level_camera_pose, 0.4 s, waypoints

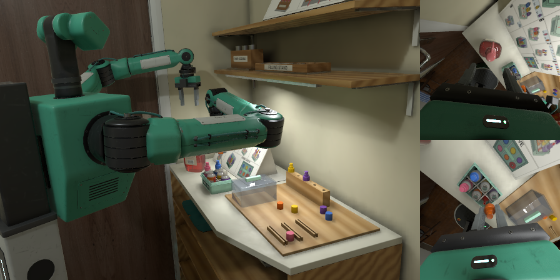R 19 378 1303, 0 100 -2, 97 -1 -25, 24. L -108 219 1559, 1 100 0, 90 -1 -44, 64. Base. Camera 1347, -2 25 97, 100 6 0
R505594576500600498597499475024 L473555640501600500590499456064 B500500500

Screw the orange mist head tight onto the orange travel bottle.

R493597581501600499599499510000
